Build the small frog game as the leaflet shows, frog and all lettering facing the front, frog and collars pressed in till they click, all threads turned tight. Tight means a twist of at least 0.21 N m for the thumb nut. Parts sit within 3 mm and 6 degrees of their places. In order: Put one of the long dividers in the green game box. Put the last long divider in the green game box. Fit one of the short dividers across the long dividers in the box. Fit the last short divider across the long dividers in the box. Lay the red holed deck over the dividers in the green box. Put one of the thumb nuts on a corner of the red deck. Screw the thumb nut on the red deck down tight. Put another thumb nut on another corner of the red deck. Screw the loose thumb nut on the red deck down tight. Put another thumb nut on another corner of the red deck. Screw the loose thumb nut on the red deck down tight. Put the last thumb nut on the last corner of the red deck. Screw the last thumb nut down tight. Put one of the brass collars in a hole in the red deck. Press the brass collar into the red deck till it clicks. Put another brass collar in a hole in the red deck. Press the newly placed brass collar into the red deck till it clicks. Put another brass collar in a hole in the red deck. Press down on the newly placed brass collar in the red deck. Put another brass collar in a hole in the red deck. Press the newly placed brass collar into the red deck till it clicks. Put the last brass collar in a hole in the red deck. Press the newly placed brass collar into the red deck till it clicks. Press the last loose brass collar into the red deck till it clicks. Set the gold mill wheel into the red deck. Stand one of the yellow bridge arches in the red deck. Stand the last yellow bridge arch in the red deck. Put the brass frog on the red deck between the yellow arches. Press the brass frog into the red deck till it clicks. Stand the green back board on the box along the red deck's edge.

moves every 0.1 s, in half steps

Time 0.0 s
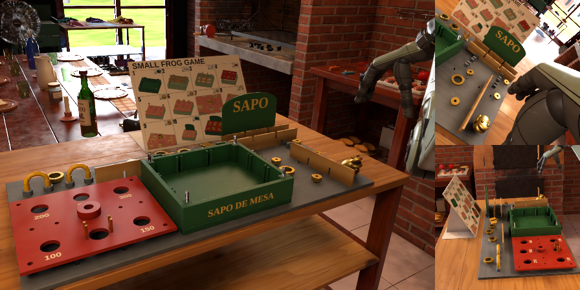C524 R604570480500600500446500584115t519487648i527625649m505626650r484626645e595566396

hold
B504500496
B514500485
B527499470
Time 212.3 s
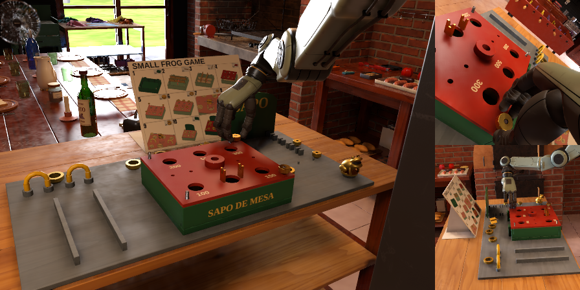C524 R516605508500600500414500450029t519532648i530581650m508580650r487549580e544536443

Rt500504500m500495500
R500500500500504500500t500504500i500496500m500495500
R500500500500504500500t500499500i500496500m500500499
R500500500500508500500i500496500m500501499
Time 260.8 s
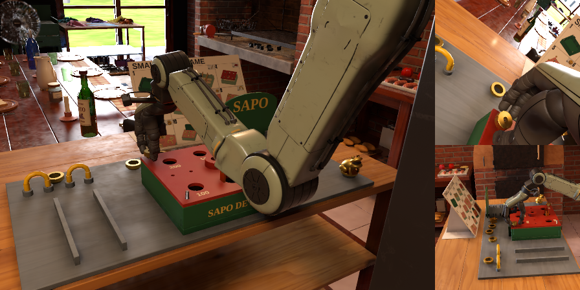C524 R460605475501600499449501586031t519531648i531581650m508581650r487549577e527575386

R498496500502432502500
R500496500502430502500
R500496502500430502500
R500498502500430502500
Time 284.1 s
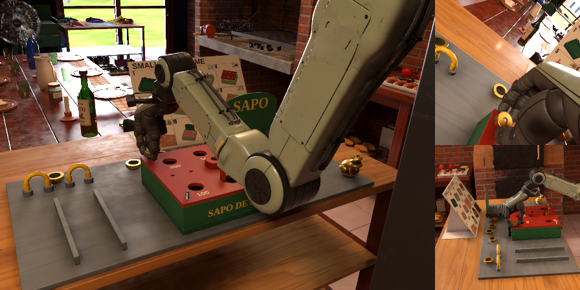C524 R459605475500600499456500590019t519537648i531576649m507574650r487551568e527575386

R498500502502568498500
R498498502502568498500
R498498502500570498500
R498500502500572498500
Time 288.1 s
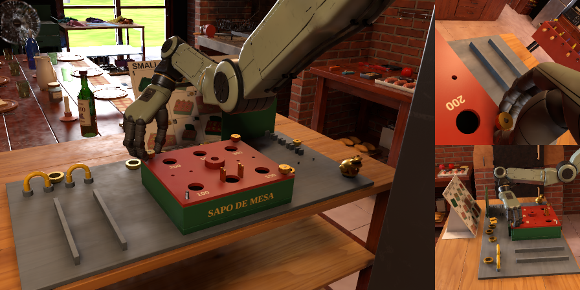C524 R459605475500600500436500423031t519531648i531581649m508580650r487549579e514547426

R500498500500500500500
hold
Rm500499500
R500500500500502500500t501504500i500497500m500496500
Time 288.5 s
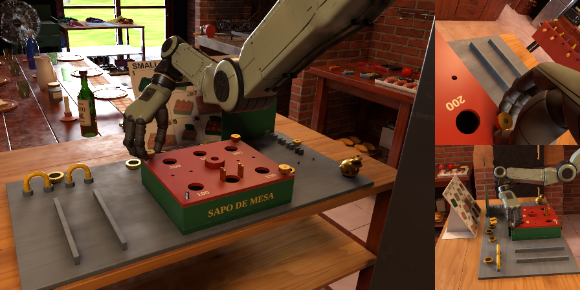C524 R459605476500600500436500423030t519531648i531581649m508580650r487549579e514547426

R500500498500504500500m500496500
R500500498500504500500m500496500
R500500500500504500500t500503500i500497500m500495500
R500500500500504500500t500498500
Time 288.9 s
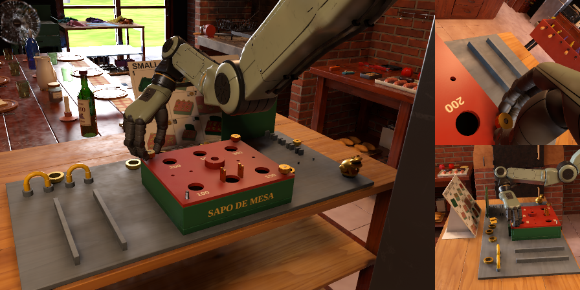C524 R459605475500600500434500425023t519534648i531577649m508576650r487549579e514548425

R500500500500508500500i500497501m500501500
R500500500500532500500i500497500
R502500502500560500500i500496500
R504500501500574500500t500503500i500499500m500497500
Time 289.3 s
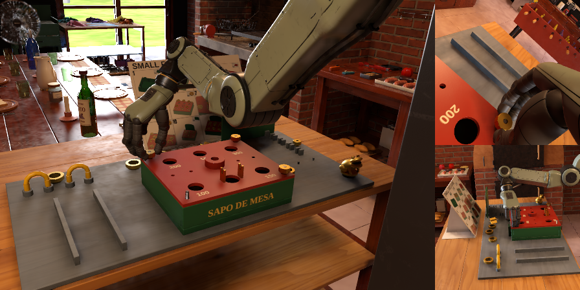C524 R459605475501600500418501443024t519532648i531575650m508576650r487549579e518555420

R502500500502580502500t501508499i499497499m500495499r500500498
R500502500502584502500t501512498i499494498m500493498r500500496
R500502500500582500500t501511497m499493497
R500500500500578500500t501511497i499493498m499492497r500500497
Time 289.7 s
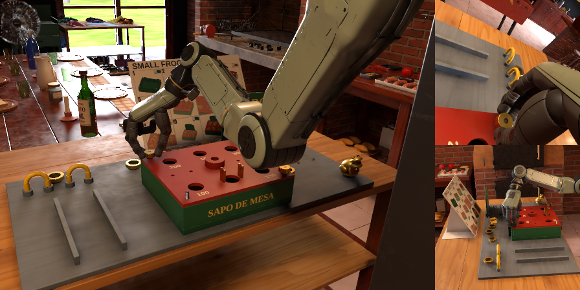C524 R459605475500600500400500502019t519536648i531574650m508575650r487549576e526567404

R500500500502576500500r500500497
R500500502502572500500r500500497
R500500500502570500500r500501497
R500500500502568500500r500501497
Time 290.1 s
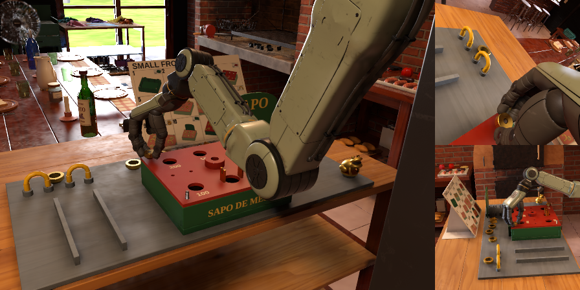C524 R459605475500600500417500556019t520536648i531574650m508574650r487549572e528573392

R500500500500566500500
R502500500500566500500t501512497m500494498r500501497
R502500500502566500500
R500500500502566498500
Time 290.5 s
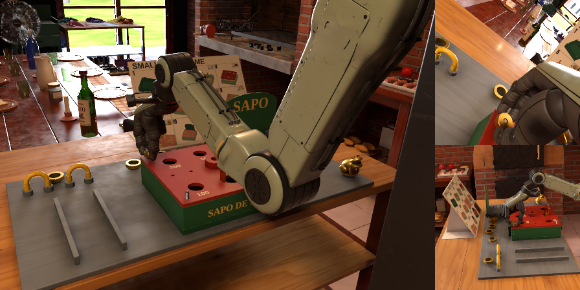C524 R459605475499600500455500590019t520536648i531573650m508574650r487550569e527575386

R500500500500566498500r500501499
R500500502500568500500
R500500502500570500500
R502500500500572498500
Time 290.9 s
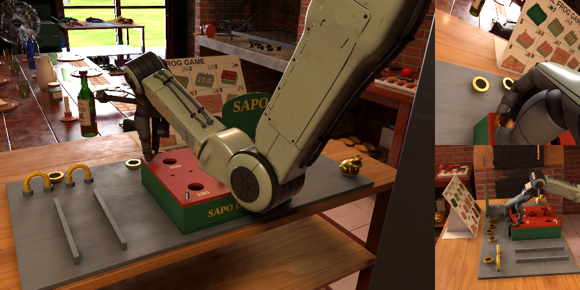C524 R459605475499600500506500600019t520536648i531573650m508574650r487551568e520573386

R500500500500574498500
R500500502498578500500
R502500502498580500500
R500500500500574498500
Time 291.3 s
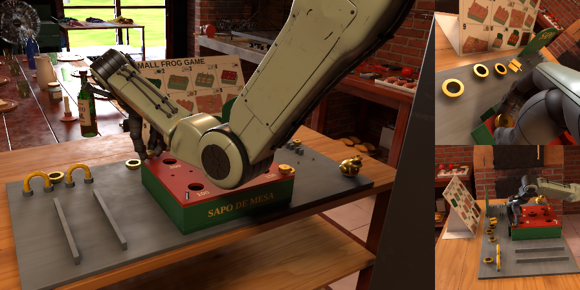C524 R459605475499600500562500579019t519535648i531573650m508573650r487551568e508566393

R500500500500546498500
hold
hold
hold
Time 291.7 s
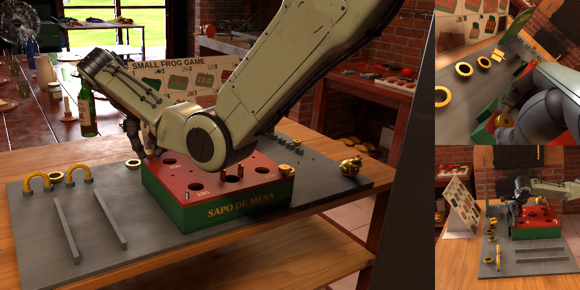C524 R459605475500600501576499565019t519535648i531573650m508574650r487551568e503562397

hold
Rt501509498i499496499m500495498
R502500500500492500500t500503499i500499499m500498499
R502500500500462500500t500499500i500501500m500501500
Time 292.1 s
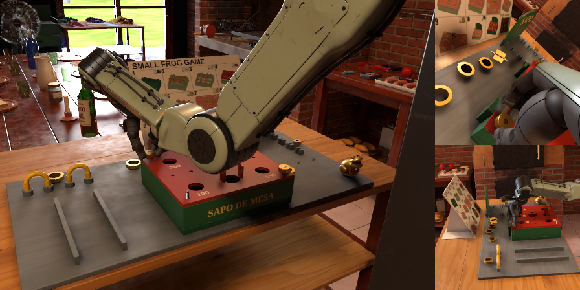C524 R459605475500600500572500570020t519534648i531574650m508574650r487551568e503563396

R500500500500432500500
R500500500500422500500i500501500m500501500
R502500498500422500500t500499500i500501500m500501500
R500500500500422502500t499498500i500503500m500503500
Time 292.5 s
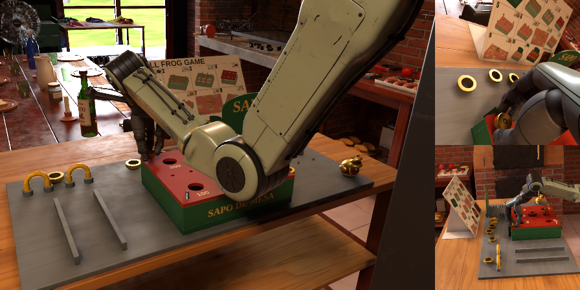C524 R459605475501600500528500596023t520533648i531575650m508575650r487551568e515571389

R500500500500424502500t499496500i500504500m500504500
R500500500500428502500t500498500r500499501
R500500500500430502500i500503500m500503500r500498506
R500500500500432502500t500501500r500497508
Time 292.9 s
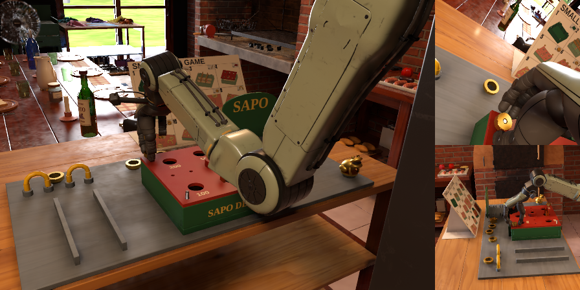C524 R459605475501600500472500596030t519530648i531579650m508579650r487550570e524574386

R500500500500434502500t500501500r500498508
R500500500500434502500r500500506
R500500500500432502500
R500500500500432502500r500500502
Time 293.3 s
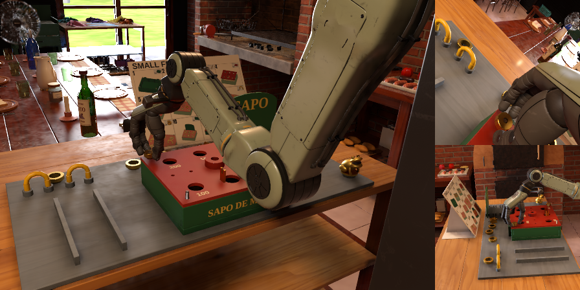C524 R459605475501600501424500565030t519531648i531580650m508581650r487549579e528574389

R500500502498432502500
R500500500498430502500
R500500500498426500500
R498500500498424500500
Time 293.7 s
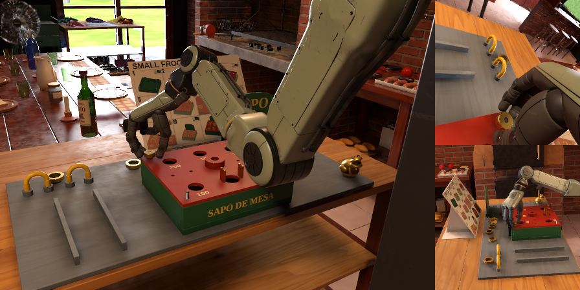C524 R459605475501600501401501516030t519531648i531580650m508581650r487548579e527570399

R498498502498422502500
R500498502498420500500
R500498500498418500500
R500498500498420500500
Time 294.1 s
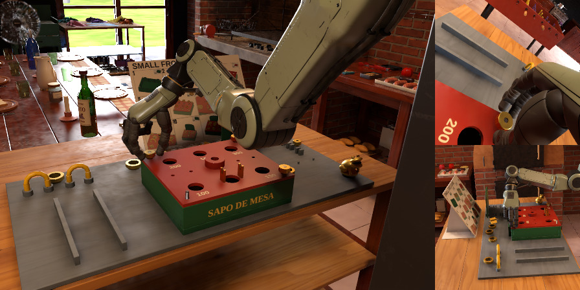C524 R459605476500600501410501456030t519531648i531580650m508581650r487548579e522560414

R500498500498424500500
R498498498498430500500
R498496498498456500500
R500496500498484498500
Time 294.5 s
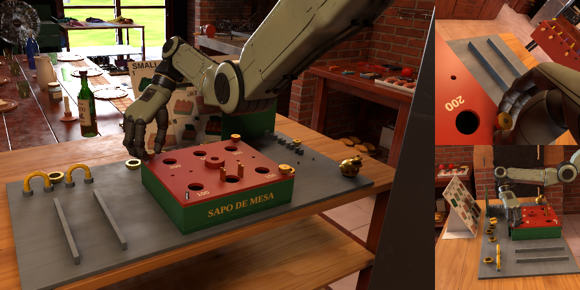C524 R459605475500600500436500423030t519531648i531580650m508581650r487548579e514548425

hold
hold
R500500498
hold
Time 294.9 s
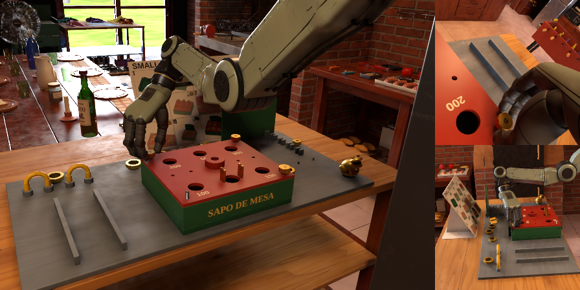C524 R459605475500600500436500423030t519531648i531580650m508581650r487548579e514547426

Rt500503500i499497500m500496500
R500502500500502500500t500505500i499495500m500494500
R500502500500504500500
R500500500500504500500t500504500i500495500m500494499
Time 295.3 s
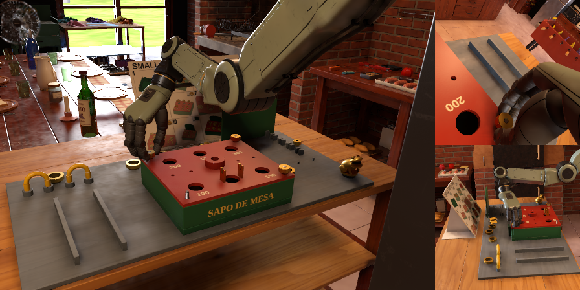C524 R459605475500600500435500424022t519535649i530576650m508576650r487548579e514547426

R500498500500504500500t500499500i500495500m500499499
R500500500500504500500t500501500i500499500m500498499
R500500502500518500500t501507498i500499499m500496498r500500499
R502500502500548500500t501510498i500498499m500495499r500500496
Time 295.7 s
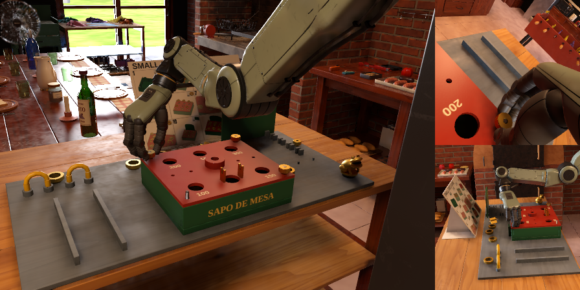C524 R459605475501600500430500429021t519535649i531575650m508575650r487548579e515549424

R502500500502568500500i499496499
R502500498502578502500t501509498i499495499r500500496
R500500498500582502500t501510497i499494498m500494497r500500497
R500500500500582500500t501511497i499494498m500493497r500500497
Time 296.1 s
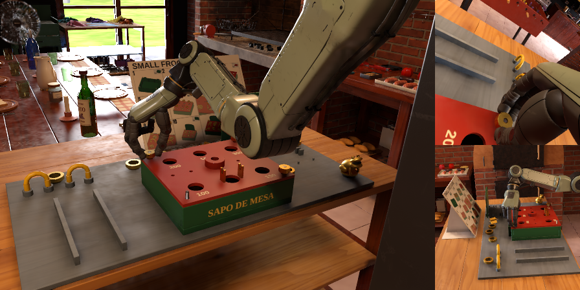C524 R459605475500600500401500486019t519536648i531575650m508574650r487548574e524563411

R500500500502580500500t502512497r500501497
R500500498502578500500r500501497
R500500500502574500500m499494498r500501497
R500500500502570500500r500501497
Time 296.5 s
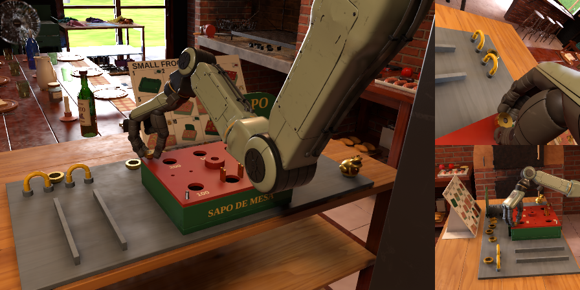C524 R459605475500600500410500544019t519536648i531575650m508574650r487550570e528572396

R500500500502568500500
R500500500500568500500
R500498500500568500500i499494498r500502499
R498500500502566498500
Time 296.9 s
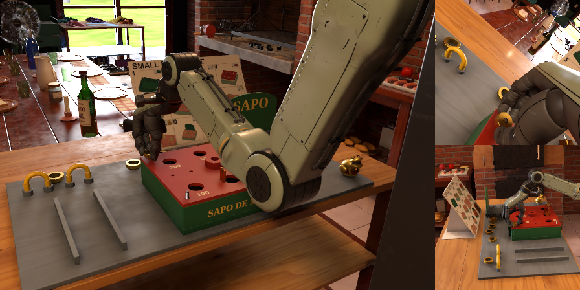C524 R459605475500600500444500583019t520536648i531574650m508574650r487551568e528575387

R498500500502566498500
R500498500500566500500
R500500500500568500500
R498500502500568498500
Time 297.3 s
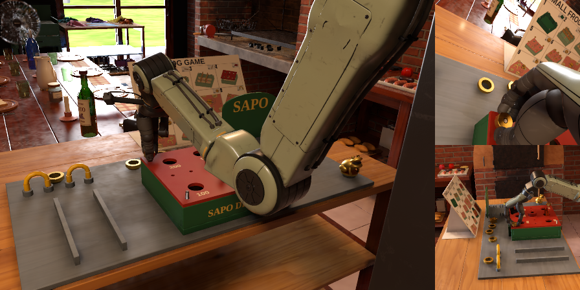C524 R459605475499600500493500600019t519536649i531574650m508573650r487552567e523574385

R498498502500570498500
R500498502500574498500
R500500502500576498500
R500500502498578500500
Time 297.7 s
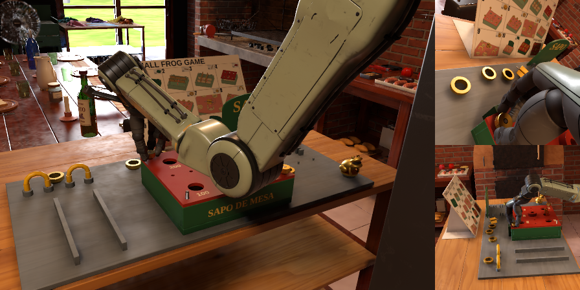C524 R459605475499600501548499588019t519535649i531574649m508573650r487552567e513569390

R500498502498580500500
R500498502498564498500
R500498502498530498500
hold
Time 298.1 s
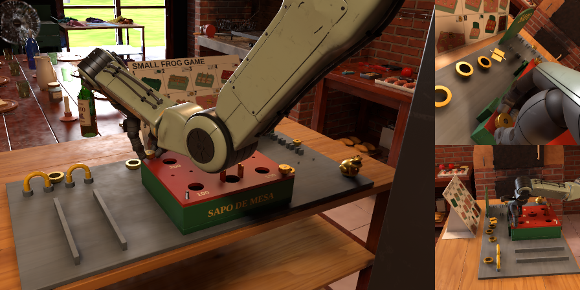C524 R459605475500600501576500565019t519536649i531574649m508573650r487552567e503562396

hold
hold
Rt501507498i499498499m500497499
R500500502500492500500t499500500i500501500m500500501
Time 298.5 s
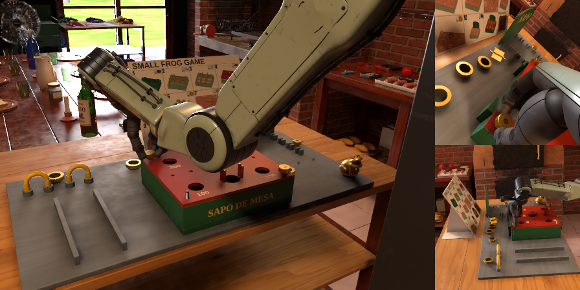C524 R459605475500600500576500565019t519535649i531574649m508573650r487552567e503562397

R500500502500460500500t500499500m500501500
R500500500498430500500
R502500498500420500500t501500500i500501500m500501499
R502500498500420500500t499500500i500502500
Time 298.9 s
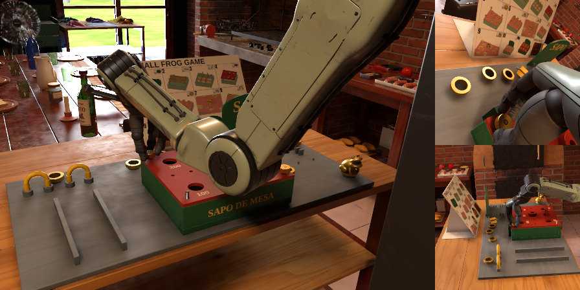C524 R459605475500600500534500594023t519533649i531575649m508575650r487552567e512569390

R502502498500424500500t499497500i500504500m500504500
R500502500500426502500t499496499
R500502500500430502500
R502502500500432502500t501500500i500501500m500502500r500498505
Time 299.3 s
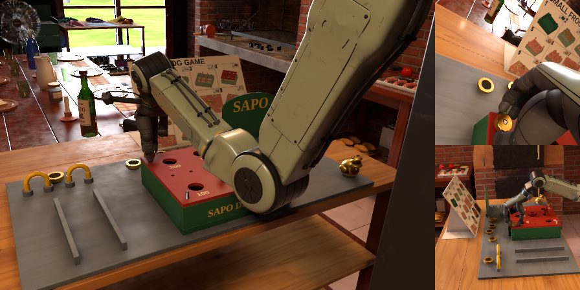C524 R459605476501600500479500598031t518529648i531579649m508579650r487552568e523574386

R502500498500432502500t501502501i500501501r500497508
R500500498500432502500r500497508
R500502500500432502500i500501500r500499506
R500502500498434500500t500501500r500500504
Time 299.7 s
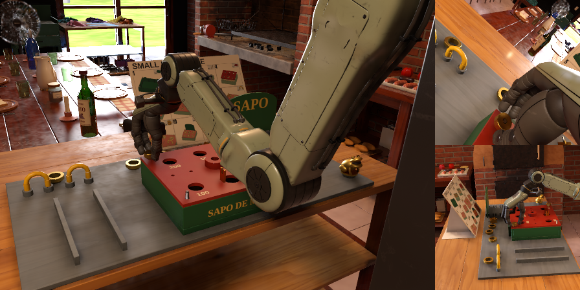C524 R459605475500600501438500579030t519531649i531580650m508580650r487549577e528575387

R500502500498434500500r500500503
R500500500498432502500
R500502500498430502500
R500500500498428502500
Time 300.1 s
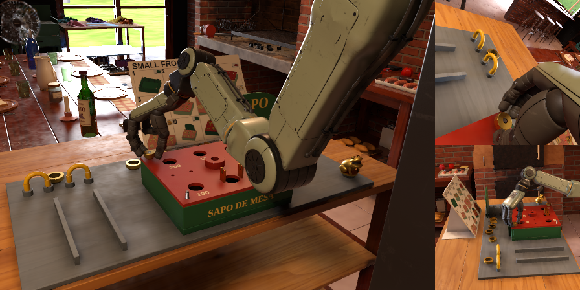C524 R459605476500600501405500531030t519532649i531580650m508580650r487549580e528572396

R500500500498424500500
R500500500498420500500
R500500500498418500500
R500500500498416500500
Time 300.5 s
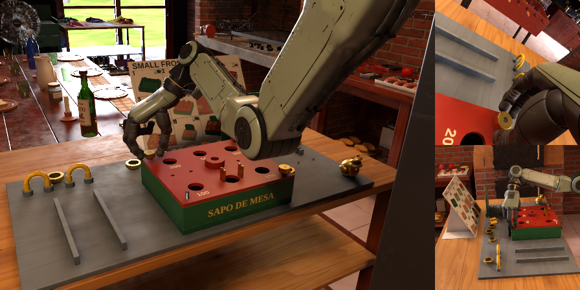C524 R459605476500600502404501471030t519532649i531580650m508580650r487549580e524563410

R500498498496426499500
R500496498496458499500
hold
hold
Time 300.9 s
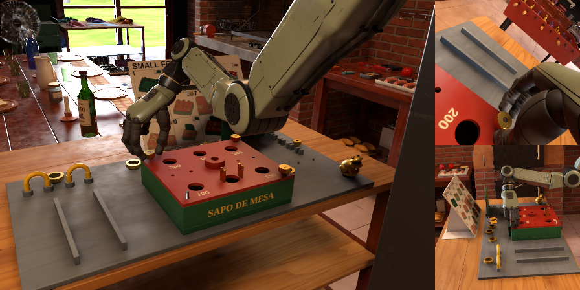C524 R459605476500600500416500446030t519532649i531580650m508580650r487549580e519556419

R501500496
hold
hold
R500502500
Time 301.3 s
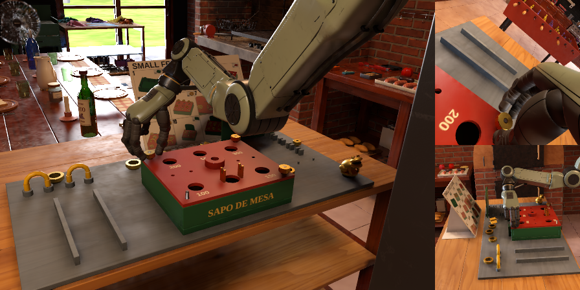C524 R459605475500600500415500447030t519532649i531580650m508580650r487549580e519556419

hold
hold
R500500498500502500500t500502500m500499500
R500502500t500506500i500497501m500495500
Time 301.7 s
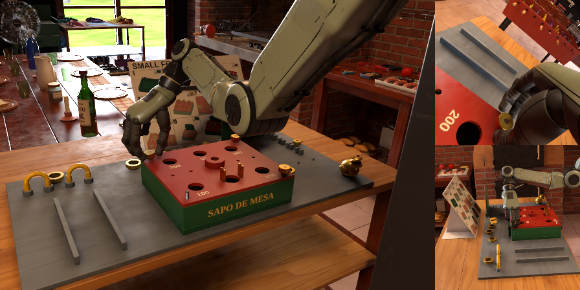C524 R459605475500600500415500447029t519532649i531580650m508580650r487549580e519556419

R500502500500504500500t500506500i500496501m500495500
Rt500503500i500495500m500494500
R500500500500504500500t500500499i500493499m500499499
R498500500500510500500i500493499
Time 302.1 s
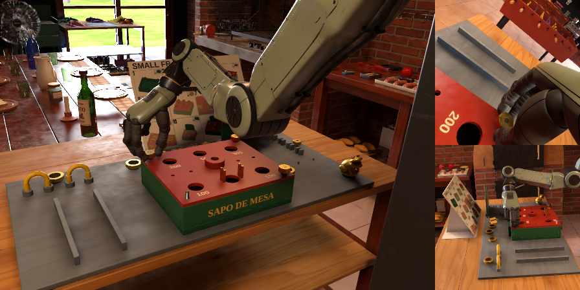C524 R459605475500600500413500450022t519534649i531575650m508576650r487549580e520556418

R500500500500538500500t501506499i500498500m500497499
R502500500500568500500t501513498i499498499m500495499r500500497
R502500500502580500500t502515497i499497499m500494499r500500496
R500500500502582500500i499494498m500494498
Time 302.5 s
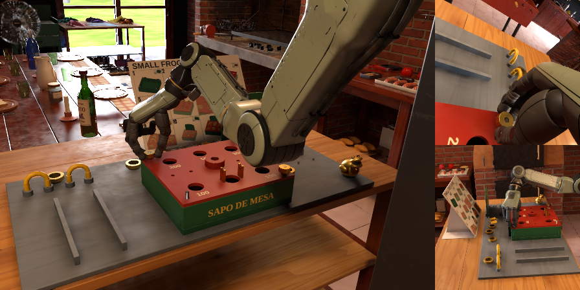C524 R459605475501600500400501499019t519537649i531575651m508575650r487549576e525565407

R498500500502580502500t502514496i498492497m500492497r500500497
R498500500502574500500r500500497
R498500500502570500500m500493497r500500497
R500498500502570500500t503514496i499494498r500501497
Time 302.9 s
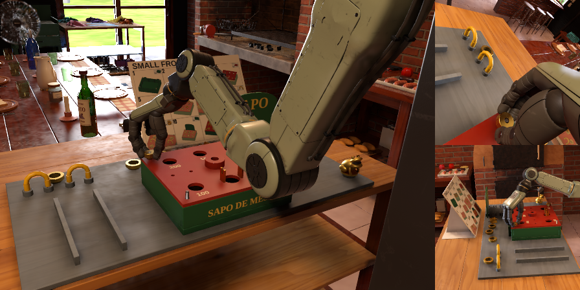C524 R459606475500600500415500553019t518537649i531574650m508575650r487549573e528573394

R500498500502568500500r500501497
R500498502502566500500
R500498500500566500500r500501497
R500498500500566500500
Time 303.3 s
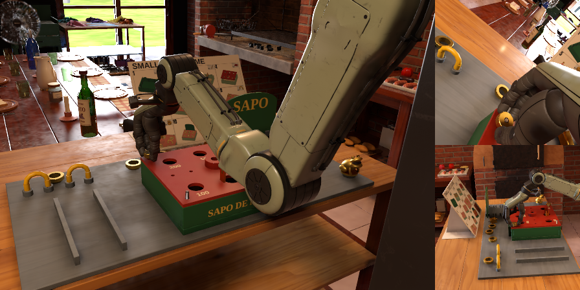C524 R459606475500600499452500588019t519537649i531575650m508575650r487550569e528575386

R500500502502566498500
R500498500502568498500r500501499
R500498500500570500500
R500500502500572500500t505512497i499495499
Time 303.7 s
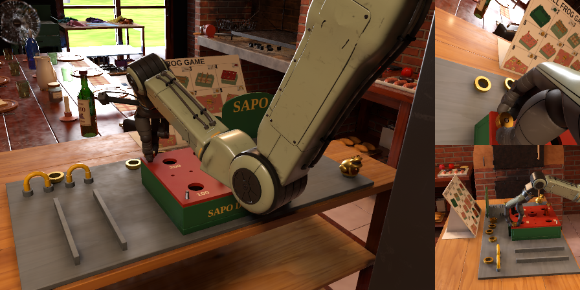C524 R459606475499600500503500600019t516537649i531574650m508575650r487551568e522574385

R500498502500576498500t506510498i499496499m499494497
R500498500498578498500t508512497m499493497
R498500502498580500500t509514497i498494498
R496500501498582500500t510515497i498493498m500496499
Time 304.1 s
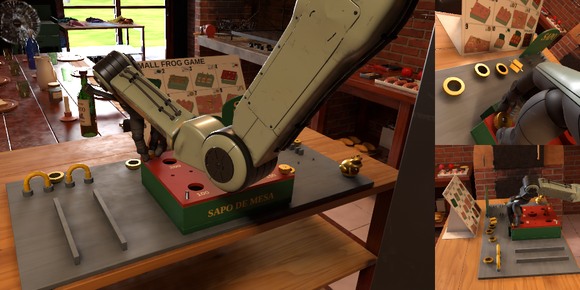C524 R460606475499600500553500585018t516536649i531575650m508571648r487551568e510568391

R496498501498568498500m500497499
R498498504500534498500
hold
Rt511515496m500495498
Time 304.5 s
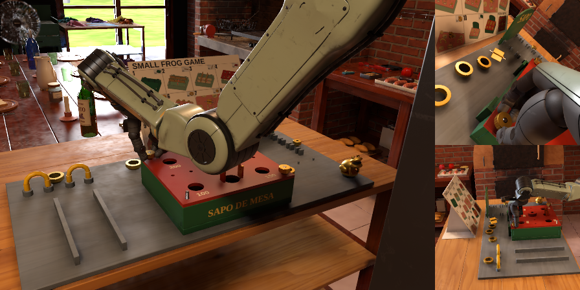C524 R459605475500600501576499565018t515537649i531575650m508573649r487551568e503563396

hold
R498500504498500500500t506508498i499496499m500497499
R498500504498498500500t500501500i500499500m499500500
R499500504498482500500t500499500i500501500m500501500
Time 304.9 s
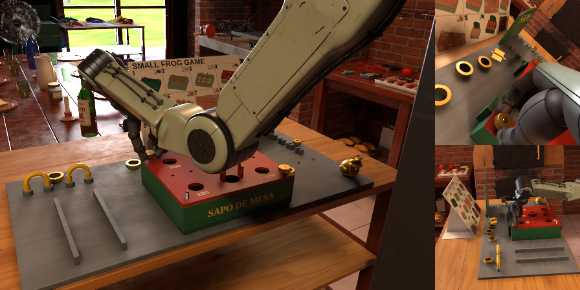C524 R459605475501600501574499567020t514535649i531575650m507573649r487551568e503562396

R500500502498448502500m500501500
R500500500498424502500t502500500i500501500m500501500
R500500498500420500500t501500500i500502500m500501500
R500502500502422500500t500496500i500505500m500505500
